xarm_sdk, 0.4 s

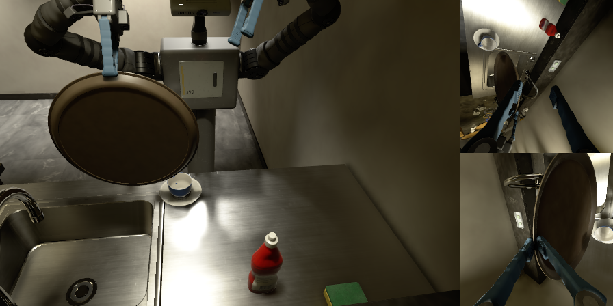R 548 -259 488, 70 -2 -72, -72 1 -70, 3. L 499 61 561, 58 -38 -72, 81 24 53, 60. Camera 1244 -114 772, -77 17 -61, 18 98 5
right.set_servo_cartesian([547.9, -258.6, 487.8, -135.7, 0.0, -91.2])
right.set_gripper_position(22)
left.set_servo_cartesian([499.1, 61.4, 561.1, 143.4, 26.4, 88.1])
left.set_gripper_position(411)

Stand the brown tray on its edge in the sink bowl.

right.set_servo_cartesian([561.1, -367.4, 484.3, -135.3, -0.2, -90.7])
right.set_gripper_position(0)
left.set_servo_cartesian([499.1, 61.6, 560.9, 143.3, 26.4, 88.1])
